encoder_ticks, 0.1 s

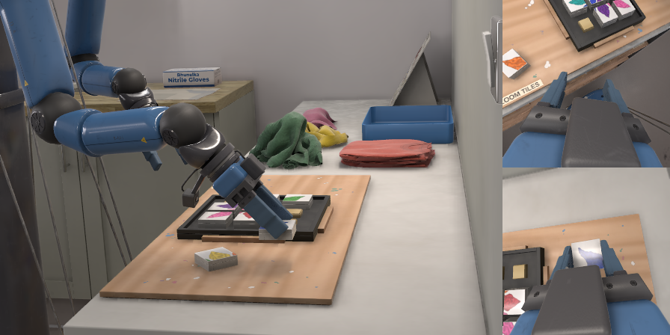R joints 26 9 89 22 -60 -33, 603 -393 85, 68 3 -73, 5 -100 1, 53. L joints -46 -39 130 -7 -48 10, 284 34 99, 54 -43 -72, -62 -78 0, 70. Torso joints 751. Base. Camera 842 -1639 459, -21 95 -22, 98 21 -5
2346,2153,3055,2298,1361,1668,53,1524,1604,3530,1968,1505,2163,70,751,0,0,2048

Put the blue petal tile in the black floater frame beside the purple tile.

2340,2124,3091,2361,1313,1572,44,1524,1604,3530,1968,1505,2163,70,751,0,0,2048
